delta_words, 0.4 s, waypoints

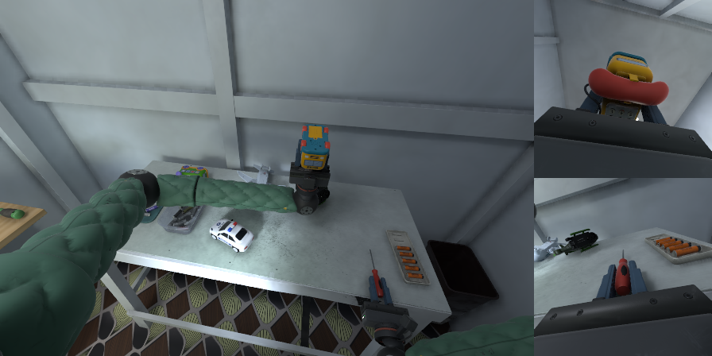R 334 665 307, 18 0 98, 98 0 -18, 22. L 121 296 491, 0 -100 -1, -99 0 16, 57. Base. Head 9 39. Camera 689, 0 64 77, 100 0 0

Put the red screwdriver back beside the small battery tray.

R left 1 down 5 tipnear 1 close 21 L right 0 tipaway 0 close 10 B500500500 E502497
